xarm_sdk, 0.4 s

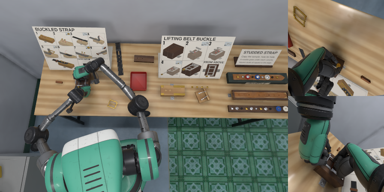R 601 136 65, -1 25 -97, -3 97 25, 0, tips 21 44 80, 17 51 125, 6 43 74, -10 40 66, -22 39 60. L 558 155 50, 71 48 -51, 11 65 76, 6, tips 15 -31 125, 16 -61 126, 6 -44 74, -10 -40 66, -22 -39 60. Base. Camera 121 -187 1149, 28 -5 -96, -16 -99 1
right.set_servo_cartesian([600.9, 135.9, 65.0, 165.3, 0.0, -178.3])
right.set_gripper_position(0)
right.move_thumb(20.7, 44.2, 80.1)
right.move_index(16.8, 50.5, 125.3)
right.move_middle(6.1, 43.4, 74.4)
right.move_ring(-9.5, 40.4, 66.4)
right.move_little(-22.2, 38.8, 59.8)
left.set_servo_cartesian([558.3, 154.6, 50.0, 124.1, 24.0, 139.5])
left.set_gripper_position(54)
left.move_thumb(15.4, -31.2, 124.7)
left.move_index(15.6, -60.9, 125.8)
left.move_middle(6.4, -43.5, 74.0)
left.move_ring(-9.8, -39.9, 65.7)
left.move_little(-21.5, -38.6, 60.0)
base.move(0.0, 0.0, 0.0)

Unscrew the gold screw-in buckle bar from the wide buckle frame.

right.set_servo_cartesian([602.2, 135.6, 62.9, 165.4, -0.1, -178.4])
right.move_thumb(20.7, 44.3, 80.0)
right.move_index(16.7, 53.6, 125.4)
right.move_middle(6.1, 43.1, 75.2)
right.move_ring(-9.5, 40.4, 66.3)
right.move_little(-21.7, 38.1, 60.2)
left.set_servo_cartesian([558.7, 155.3, 48.8, 129.0, 25.9, 141.6])
left.set_gripper_position(0)
left.move_thumb(16.2, -43.7, 120.6)
left.move_index(17.3, -48.8, 121.3)
left.move_middle(5.9, -43.6, 72.4)
left.move_ring(-10.3, -40.2, 64.1)
left.move_little(-21.2, -39.0, 57.7)
base.move(-0.1, 0.1, 0.0)
